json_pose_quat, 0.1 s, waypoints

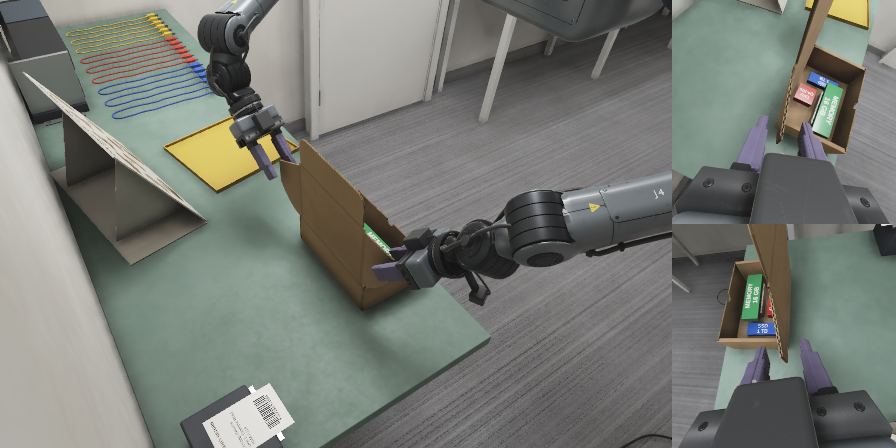R 536 -141 995, -15 69 -70, 98 19 -3, 41. L 502 185 995, 19 -68 -71, -96 -29 3, 40. Base. Camera 891 580 1622, -41 -59 -70, -84 54 3
{"right": {"position": [0.536, -0.141, 0.995], "rotation": [0.304, -0.592, -0.708, -0.236], "gripper": 0.041}, "left": {"position": [0.502, 0.185, 0.995], "rotation": [0.237, 0.745, -0.547, 0.300], "gripper": 0.040}, "base": [0.000, 0.000, 0.000]}

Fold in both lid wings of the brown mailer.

{"right": {"rotation": [0.301, -0.593, -0.708, -0.237], "gripper": 0.001}, "left": {"position": [0.502, 0.186, 0.995], "rotation": [0.237, 0.745, -0.546, 0.300], "gripper": 0.000}}
